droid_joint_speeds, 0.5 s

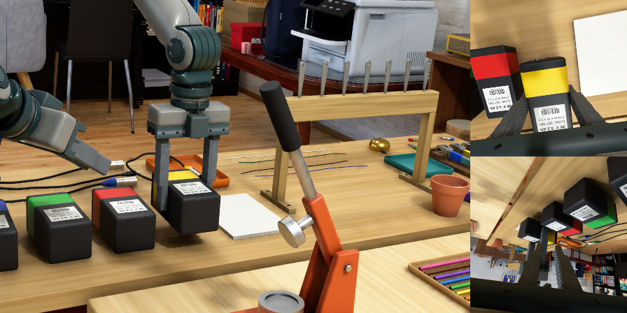R joints 72 0 -85 113 39 -56 42, 447 329 934, 20 81 -56, -97 24 0, 24. L joints -48 122 18 104 105 -53 -20, 528 506 828, 0 0 -100, 72 69 0, 70. Torso joints 641. Camera 918 -596 1286, -25 92 -31, 95 29 8

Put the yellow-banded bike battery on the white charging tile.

[0.00, 0.00, 0.00, 0.00, 0.00, 0.00, 0.00, 0.81, -0.13, -0.04, 0.09, -0.42, 0.17, -0.10, -0.41, 0.53, 0.000]
